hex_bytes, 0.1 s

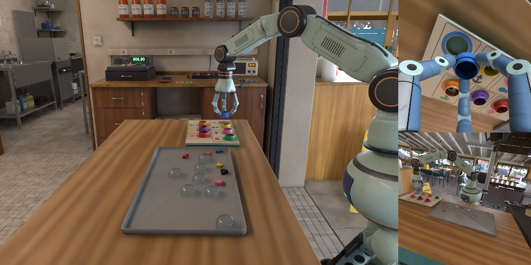R 112 314 1328, 0 100 -1, 0 -1 -100, 35, tips 0 -23 146, 24 12 146, -24 13 146. Base. Camera 389, 0 30 96, 100 1 0

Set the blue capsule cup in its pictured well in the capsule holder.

8087C684D800800800DB9800800800800800800800800800800800800
